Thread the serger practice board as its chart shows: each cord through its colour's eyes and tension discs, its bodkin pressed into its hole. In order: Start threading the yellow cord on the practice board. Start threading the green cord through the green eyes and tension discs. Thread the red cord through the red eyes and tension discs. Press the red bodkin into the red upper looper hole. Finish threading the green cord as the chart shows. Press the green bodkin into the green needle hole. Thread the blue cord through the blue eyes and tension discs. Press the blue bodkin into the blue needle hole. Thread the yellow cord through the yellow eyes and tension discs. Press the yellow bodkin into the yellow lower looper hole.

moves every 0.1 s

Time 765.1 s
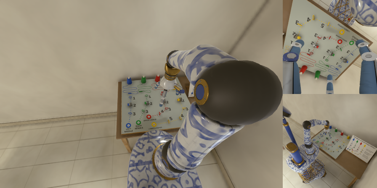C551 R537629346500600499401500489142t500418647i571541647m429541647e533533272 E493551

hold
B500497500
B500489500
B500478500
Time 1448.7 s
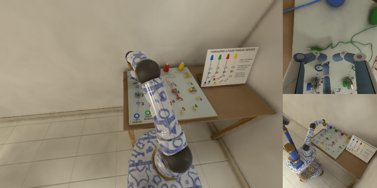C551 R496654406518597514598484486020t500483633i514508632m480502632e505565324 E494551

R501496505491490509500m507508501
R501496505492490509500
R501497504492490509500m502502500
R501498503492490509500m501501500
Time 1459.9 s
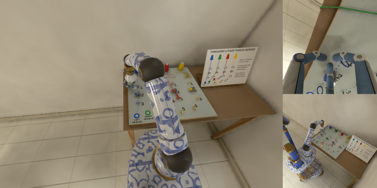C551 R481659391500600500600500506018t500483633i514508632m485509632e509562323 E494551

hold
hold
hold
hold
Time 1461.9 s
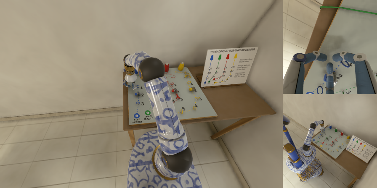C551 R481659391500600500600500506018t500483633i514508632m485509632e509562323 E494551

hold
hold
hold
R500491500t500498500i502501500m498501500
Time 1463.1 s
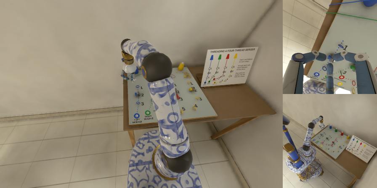C551 R481633387500600501600500505022t500481633i516509632m483510633e511553314 E494551

hold
hold
hold
R500500500
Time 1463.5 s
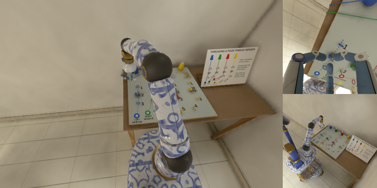C551 R481633387500600500600500505022t500481633i516509632m483510633e512553314 E494551

hold
hold
hold
hold
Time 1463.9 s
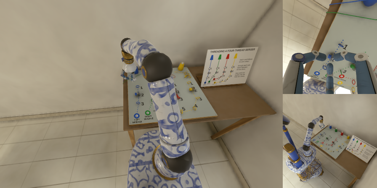C551 R481633387500600500600500505022t500481633i516509632m483510633e512553314 E494551

hold
hold
hold
hold
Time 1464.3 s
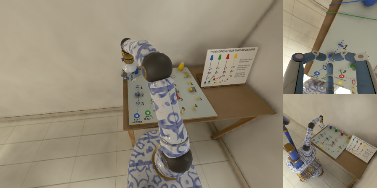C551 R481633387500600500600500505022t500481633i516509632m483510633e512553314 E494551

hold
hold
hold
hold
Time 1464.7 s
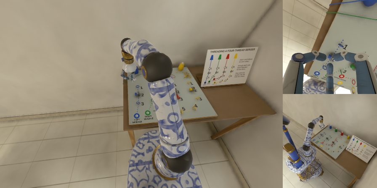C551 R481633387500600500600500505022t500481633i516509632m483510633e512553314 E494551

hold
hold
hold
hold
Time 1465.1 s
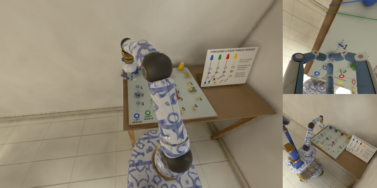C551 R481633387500600500600500505022t500481633i516509632m483510633e512553314 E494551

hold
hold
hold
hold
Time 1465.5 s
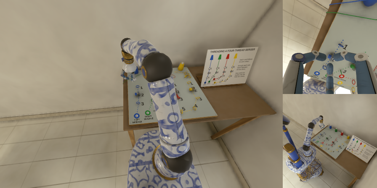C551 R481633387500600500600500505022t500481633i516509632m483510633e512553314 E494551

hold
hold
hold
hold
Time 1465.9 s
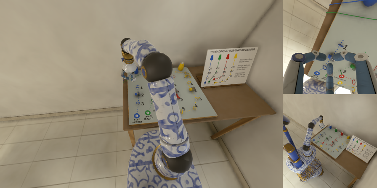C551 R481633387500600500600500505022t500481633i516509632m483510633e512553314 E494551

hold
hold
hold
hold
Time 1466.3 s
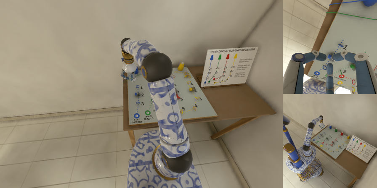C551 R481633387500600500600500505022t500481633i516509632m483510633e512553314 E494551

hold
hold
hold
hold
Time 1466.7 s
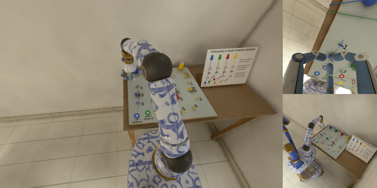C551 R481633387500600500600500505022t500481633i516509632m483510633e512553314 E494551

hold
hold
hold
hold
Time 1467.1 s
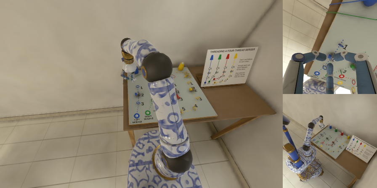C551 R481633387500600500600500505022t500481633i516509632m483510633e512553314 E494551

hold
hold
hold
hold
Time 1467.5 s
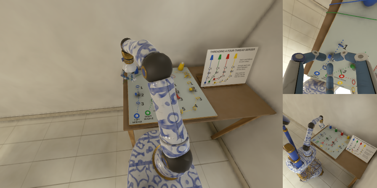C551 R481633387500600500600500505022t500481633i516509632m483510633e512553314 E494551

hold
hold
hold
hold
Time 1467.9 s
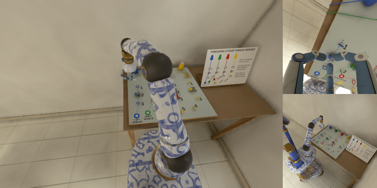C551 R481633387500600500600500505022t500481633i516509632m483510633e512553314 E494551

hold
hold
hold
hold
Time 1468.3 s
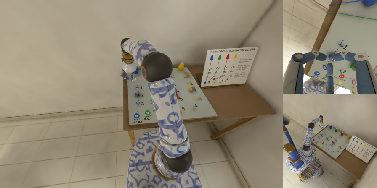C551 R481633387500600500600500505022t500481633i516509632m483510633e512553314 E494551

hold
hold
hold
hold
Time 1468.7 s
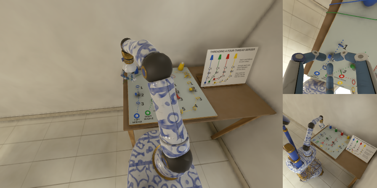C551 R481633387500600500600500505022t500481633i516509632m483510633e512553314 E494551

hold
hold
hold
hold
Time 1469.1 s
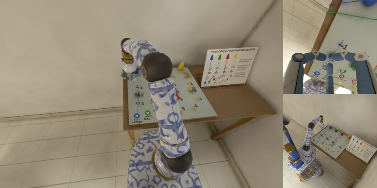C551 R481633387500600500600500505022t500481633i516509632m483510633e512553314 E494551

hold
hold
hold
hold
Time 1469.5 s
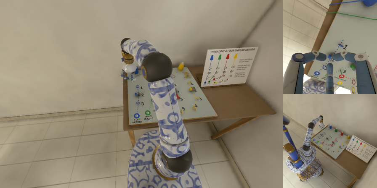C551 R481633387500600500600500505022t500481633i516509632m483510633e512553314 E494551

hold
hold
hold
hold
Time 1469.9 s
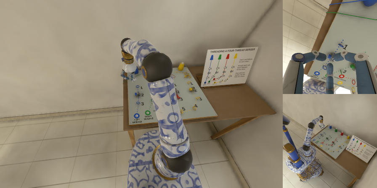C551 R481633387500600500600500505022t500481633i516509632m483510633e512553314 E494551

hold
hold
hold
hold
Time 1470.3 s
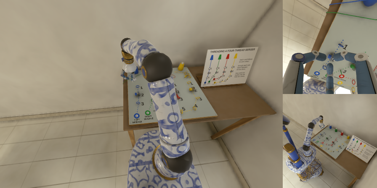C551 R481633387500600500600500505022t500481633i516509632m483510633e512553314 E494551

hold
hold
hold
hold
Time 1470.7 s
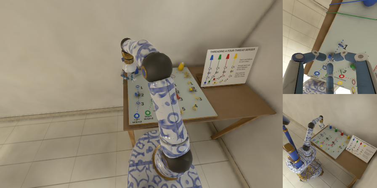C551 R481633387500600500600500505022t500481633i516509632m483510633e512553314 E494551

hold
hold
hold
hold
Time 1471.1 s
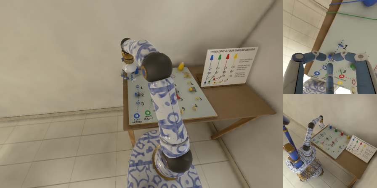C551 R481633387500600500600500505022t500481633i516509632m483510633e512553314 E494551

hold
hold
R504501507503501501500t500499500i501501500
R507502515506502503500t500493500i506504500m495503500
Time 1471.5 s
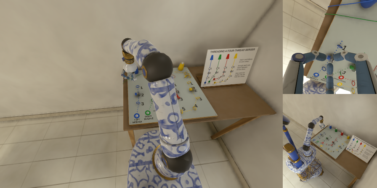C551 R482633389499600503600501504023t500481633i517509632m483510633e512553314 E494551

R511503522509503504500t500491500i508505500m492504500
R513505527512503505500m493504500
R515505530513503507500
R516505530513504507500
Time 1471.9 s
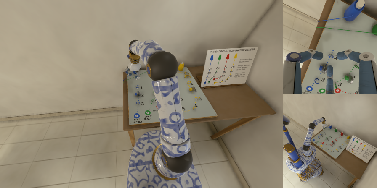C551 R488635402491598520600509500039t500472633i524514632m476514633e516552314 E494551

R516506531513504507500
R515507531513504507500
R515508531513503507500
R515508531513503507500
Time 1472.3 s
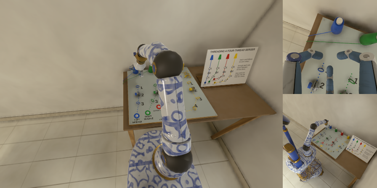C551 R494639416483591538598519498040t500472633i524514632m476514633e520553317 E494551

R515509531512503506500
R515510531511503506500
R515511530509503506500
R514512528508502505500
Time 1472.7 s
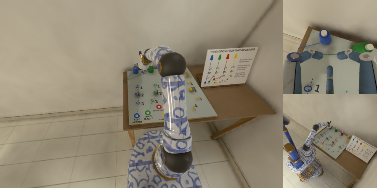C551 R501643429478583551596527497040t500472633i524514632m476514633e526558323 E494551

R511513522506501503500
R507513515
R503509508
hold
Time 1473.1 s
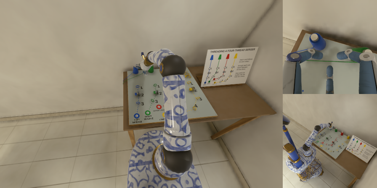C551 R503648435477581554596529497040t500472633i524514632m476514633e529563328 E494551

hold
hold
hold
hold
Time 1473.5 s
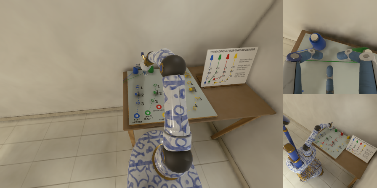C551 R503648435477581554596529497040t500472633i524514632m476514633e529563328 E494551

hold
R499499499
hold
hold
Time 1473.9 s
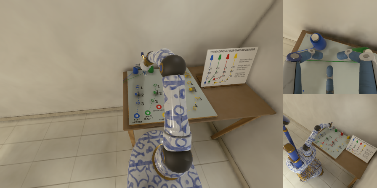C551 R503647435477581554596529497040t500472633i524514632m476514633e529563328 E494551

hold
hold
hold
hold
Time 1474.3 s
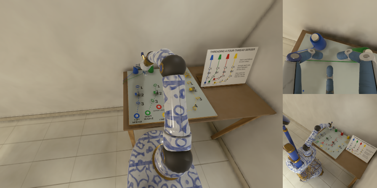C551 R503647435477581554596529497040t500472633i524514632m476514633e529563328 E494551

hold
hold
hold
hold
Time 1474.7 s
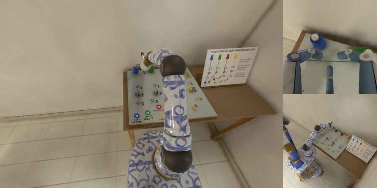C551 R503647435477581554596529497040t500472633i524514632m476514633e529563328 E494551

hold
hold
hold
hold
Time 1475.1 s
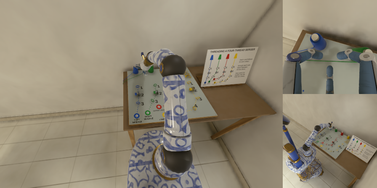C551 R503647435477581554596529497040t500472633i524514632m476514633e529563328 E494551

hold
hold
hold
R501500500
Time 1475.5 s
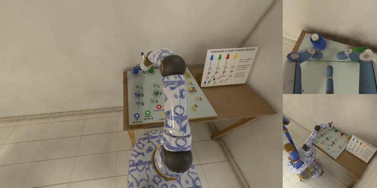C551 R503647435477581554596529497040t500472633i524514632m476514633e529563328 E494551

R502504501
R503509501
R504512502
R504512502
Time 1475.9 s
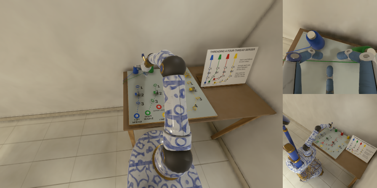C551 R504652435477581554596529497040t500472633i524514632m476514633e530564329 E494551

R503512501
R501512501
R500511502
R498510504
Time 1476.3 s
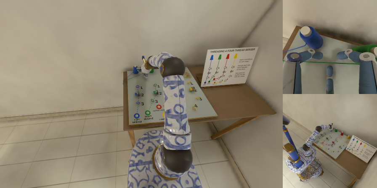C551 R505657436477581554596529497040t500472633i524514632m476514633e531567331 E494551

R496506507
R495501510
R496496510e499507505
R497492508
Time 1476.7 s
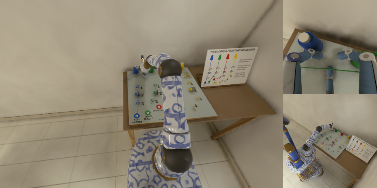C551 R503657440477581554596529497040t500472633i524514632m476514633e530571334 E494551

R499490503
R499489500t500504500i498499500m502499500
R500490499t500509500i493496500m507496500
R501492499t500512500i490494500m510494500
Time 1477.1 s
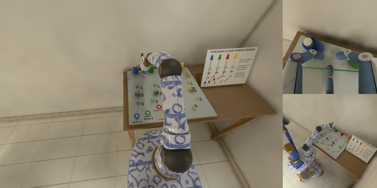C551 R503653440477581554596529497031t500478633i521512633m479512633e529570333 E494551

R501492498t500510500i490494500m510494500
R501492498t500508500i491495500
R501493498t500499499i498499498m503498498
R501494498t500498500i499499500m502499500
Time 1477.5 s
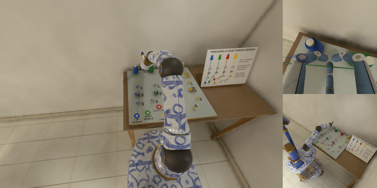C551 R503650440477581554596529497014t500485632i512507632m487507632e529568332 E494551

R500493498t500499500
R500493498t500503499i496498499m503498499
R501493499t500502500i499499500m502499500
R501493499t500501499i499499499m502499499
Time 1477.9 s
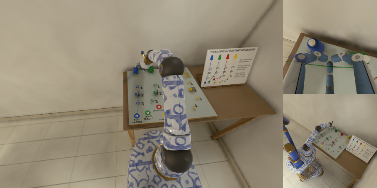C551 R503647439477581554596529497010t500486632i511506632m489506632e529566330 E494551

Rt500503498i496498497m505497497
Rt500501500i500500501m501500500
Rt500502499i497499499m503498498
Rt500500502i501501502m498501502
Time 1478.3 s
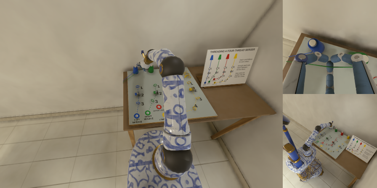C551 R503646439477581554596529497006t500488631i509505631m492505631e529566330 E494551

Rt500501500i499499500m501499500
Rt500500501i501501501m498501501
Rm499501501
Ri501501501
